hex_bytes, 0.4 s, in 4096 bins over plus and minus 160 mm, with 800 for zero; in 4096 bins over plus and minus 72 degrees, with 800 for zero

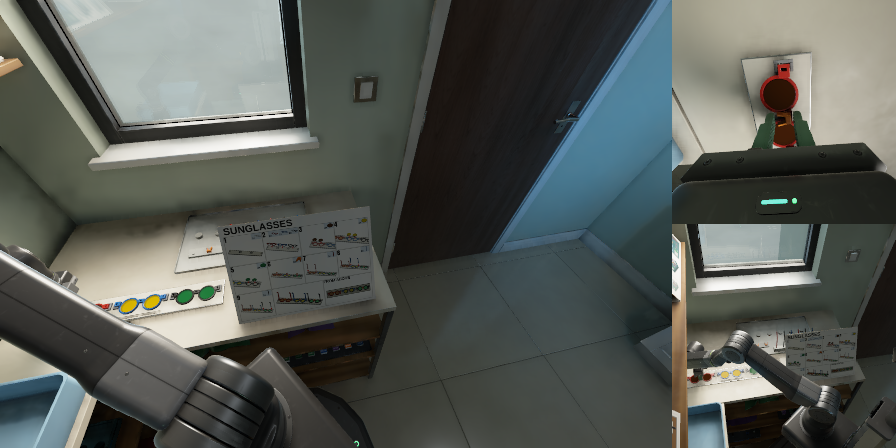R -759 743 378, 0 100 0, -21 0 98, 26. Base. Head -46 45. Camera 777, 0 71 70, 100 0 0

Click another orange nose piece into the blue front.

7498545978007FE868C3F800800800800800
